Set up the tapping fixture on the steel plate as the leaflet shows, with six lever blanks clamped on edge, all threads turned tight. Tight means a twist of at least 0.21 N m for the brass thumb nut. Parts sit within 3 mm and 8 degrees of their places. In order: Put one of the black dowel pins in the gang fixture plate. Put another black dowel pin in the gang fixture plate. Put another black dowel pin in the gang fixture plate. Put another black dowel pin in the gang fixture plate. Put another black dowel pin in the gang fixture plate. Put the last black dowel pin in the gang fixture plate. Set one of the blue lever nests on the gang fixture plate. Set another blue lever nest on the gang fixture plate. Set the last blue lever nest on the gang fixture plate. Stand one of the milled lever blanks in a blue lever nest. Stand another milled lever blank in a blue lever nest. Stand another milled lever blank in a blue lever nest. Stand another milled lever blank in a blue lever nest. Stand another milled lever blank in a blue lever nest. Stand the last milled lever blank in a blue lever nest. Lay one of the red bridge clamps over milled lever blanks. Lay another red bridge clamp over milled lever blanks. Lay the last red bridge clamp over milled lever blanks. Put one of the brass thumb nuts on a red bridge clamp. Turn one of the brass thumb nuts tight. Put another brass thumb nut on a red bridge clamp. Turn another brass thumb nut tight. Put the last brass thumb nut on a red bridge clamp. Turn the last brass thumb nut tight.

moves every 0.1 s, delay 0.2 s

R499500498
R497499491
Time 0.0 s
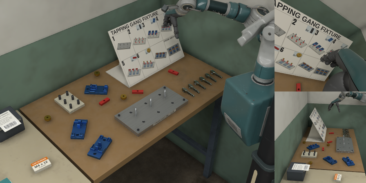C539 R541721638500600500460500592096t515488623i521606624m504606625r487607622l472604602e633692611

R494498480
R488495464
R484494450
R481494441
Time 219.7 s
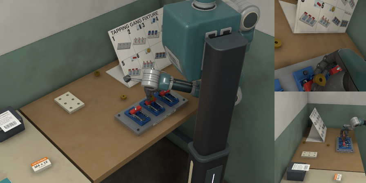C539 R516772576501600505518495598019t517532623i524563624m506569625r490543556l478542551e594737542

R503501498
hold
hold
R503497498t502514495i499495498m500490496
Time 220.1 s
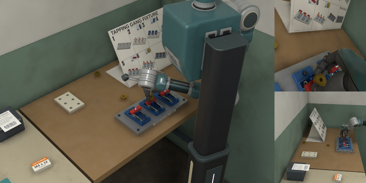C539 R515772576501600505526495596018t516532623i524563624m505569625r490543556l478542551e591737540

R503494498t500499500i500499500m500499500
R503491499i500501500m500501500
R503489499t500499500i500501500m500501500
R502492498t500499500i499501500m500502500
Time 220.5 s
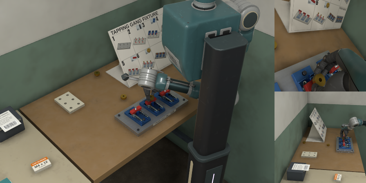C539 R516771576502600505526495596022t516530623i524564625m505570626r490543556l478542551e591737540

R499496499t500493500i500506500m500505500r500499502l500499501
Rt499491501i500507501r500496504l501497503
Rt499492501i500506501m501502500r500499505l500499504
Ri500504501m501499500r500499503l501499506
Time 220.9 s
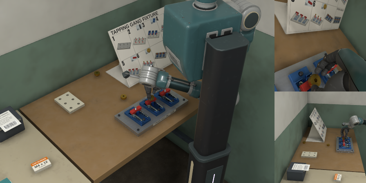C539 R517768576502600505527495596029t516527623i524568625m505573626r490543557l478541551e591737539

Rr500501505l501499505
Ri500501500
Rl500500502
Rr500500502
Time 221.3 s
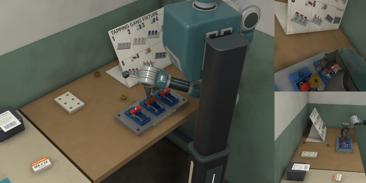C539 R516768576502600505527495596037t515521624i524573626m506573626r490541563l479539558e591737540

Rl500500501
Rr500499501
Rr500499501
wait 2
R500504499500488500500t500501500i500499500m500499500
R501507499500477500500e528500519
R503506500501470500500
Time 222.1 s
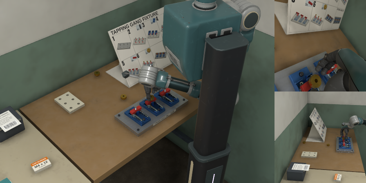C539 R516768576502600505527495596037t515521624i524573626m506573626r490540566l479539560e590737540

R502502500500472500500t500503500i500497500m500497500
R500504498500482500500t500504499m500498499
R499506499t501511498i499494499m500494498r500500498l500500498
R498506499t500504500i500495500m500495500r499500500l501500500
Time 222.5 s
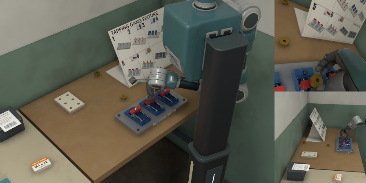C539 R517770576500600505491495599035t515522624i524571626m506572626r490540566l479539560e602736548

R499503499500501500500t500502501i500495500m500501501r500500501
Rt500504499i500497499m500498499r500500501l500500501
R500500498500501500500t502520494i499491497m499490496r500500498l500501498
R500500499500502500500t503532486i498484494m499483493r500500497l500500497
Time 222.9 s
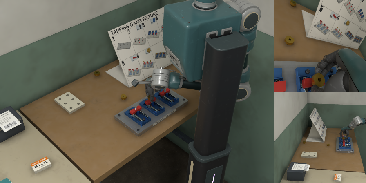C539 R517772576499600506486494599025t515527624i524566626m506569626r490540566l479539559e604736549

R499500499500502500500t502524491i498486496m500487496r500500497l501500497
R499499499500503500500t502523492i497486496m500487496r500500497l501501498
R499499499500504500500i497486496r500500497l501501498
R499500499500505500500r500500497l500500498
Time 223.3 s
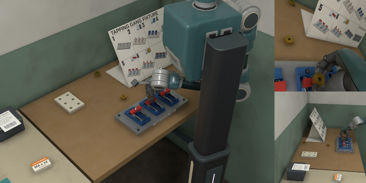C539 R517772576499600505488495599021t515531623i525565625m506568625r490540563l479539557e604736548

R500500499500505500500t503523492i498487496r500500497l500500498
R500500499500505500500
R500500499500505500500t505526489i498485495m500485494r500501497l500501498
R500500499500506500500t505529488i497484495m500484494l500501498
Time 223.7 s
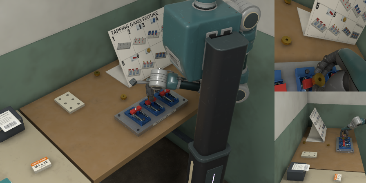C539 R517772576500600505494495600021t514530624i524565625m506568625r490540560l479540554e602736547

R500500499500506500500t506530487i497484494m499484493
R500500499500505500500t506529488r499501499l500501499
R500500499500505500500t507529488l500501499
R501500499500505500500i497485495r500501499e495500499
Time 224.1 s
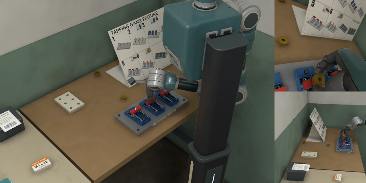C539 R516772576500600505501495600020t513530623i524564625m507568625r490541557l478541552e600736545

R501500499500506499500e494500499
R501500499500506499500t509528489m500484494r500502499
R501500499500506500500
R501500499500505500500
